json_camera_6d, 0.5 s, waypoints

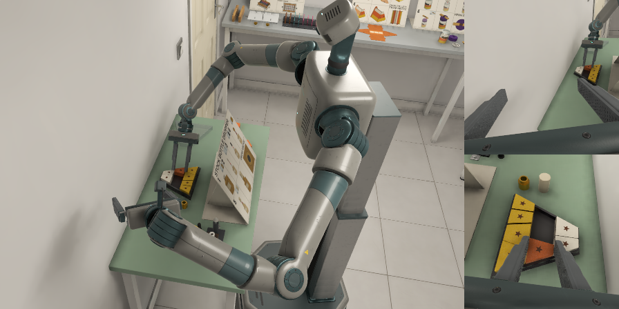R -234 62 1853, -14 99 4, -99 -14 9, 46. L -260 122 1171, -43 -18 88, 90 -15 41, 128. Base. Camera 1350, 5 -74 -67
{"right": {"position": [-0.234, 0.062, 1.853], "rotation": [-0.094, 0.031, -0.995, -0.986, -0.142, 0.088], "gripper": 0.046}, "left": {"position": [-0.260, 0.122, 1.171], "rotation": [-0.062, -0.971, -0.230, 0.901, -0.154, 0.406], "gripper": 0.128}, "base": [0.000, 0.000, 0.000]}

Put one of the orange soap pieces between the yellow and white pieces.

{"right": {"position": [-0.234, 0.062, 1.854], "rotation": [-0.094, 0.033, -0.995, -0.986, -0.143, 0.089], "gripper": 0.061}, "left": {"position": [-0.260, 0.122, 1.171], "rotation": [-0.062, -0.971, -0.231, 0.901, -0.154, 0.406], "gripper": 0.128}, "base": [0.000, 0.000, 0.000]}
